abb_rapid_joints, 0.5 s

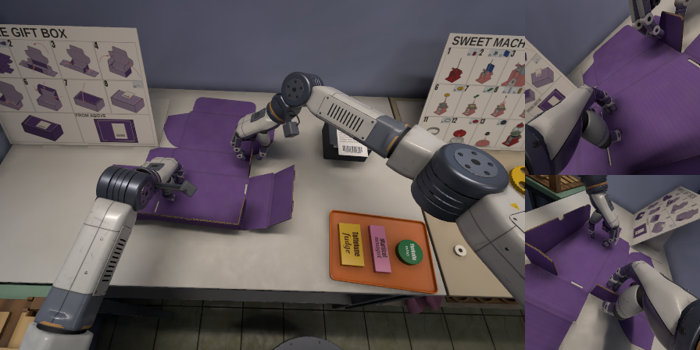R joints 79 6 -82 34 111 -63 -44, 690 9 57, -16 7 -98, 41 91 0, 27, tips 15 26 125, 23 68 126, 6 68 126, -10 40 66, -21 39 60. L joints 54 37 -53 79 53 -61 12, 676 219 16, -1 0 -100, -94 35 1, 34, tips 13 -23 123, 23 -71 124, 6 -72 124, -10 -41 65, -21 -39 58. Torso joints 659. Camera 314 118 631, 47 -18 -87, -31 -95 3
T_ROB_R: MoveAbsJ [78.9,5.6,-81.7,33.8,110.7,-62.7,-44.0], vmax, fine, tool0;
T_ROB_R: g_MoveTo 27.2;
T_ROB_R: Set_thumb [15.0,25.8,124.9];
T_ROB_R: Set_index [23.3,68.0,125.8];
T_ROB_R: Set_middle [6.3,67.9,125.5];
T_ROB_R: Set_ring [-10.5,40.0,66.2];
T_ROB_R: Set_little [-21.4,38.9,59.8];
T_ROB_L: MoveAbsJ [54.1,37.1,-52.9,78.7,53.0,-60.5,11.6], vmax, fine, tool0;
T_ROB_L: g_MoveTo 33.6;
T_ROB_L: Set_thumb [13.5,-22.7,123.0];
T_ROB_L: Set_index [22.6,-71.0,123.9];
T_ROB_L: Set_middle [6.0,-71.7,124.0];
T_ROB_L: Set_ring [-9.9,-40.6,64.9];
T_ROB_L: Set_little [-21.5,-39.1,58.1];
Set_torso [659.3];

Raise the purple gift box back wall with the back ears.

T_ROB_R: MoveAbsJ [79.0,4.3,-81.5,31.2,111.0,-63.3,-45.2], vmax, fine, tool0;
T_ROB_R: g_MoveTo 10.6;
T_ROB_R: Set_thumb [15.0,35.1,124.5];
T_ROB_R: Set_index [23.3,58.0,125.5];
T_ROB_R: Set_middle [6.3,59.2,125.1];
T_ROB_R: Set_ring [-9.5,40.0,66.2];
T_ROB_R: Set_little [-20.9,39.0,59.6];
T_ROB_L: MoveAbsJ [53.4,36.3,-53.7,76.9,53.1,-60.2,10.7], vmax, fine, tool0;
T_ROB_L: g_MoveTo 40.0;
T_ROB_L: Set_thumb [14.6,-19.4,123.8];
T_ROB_L: Set_index [23.6,-74.3,125.2];
T_ROB_L: Set_middle [6.2,-73.8,125.0];
T_ROB_L: Set_ring [-10.0,-40.7,64.3];
T_ROB_L: Set_little [-21.3,-39.2,57.6];
Set_torso [658.4];
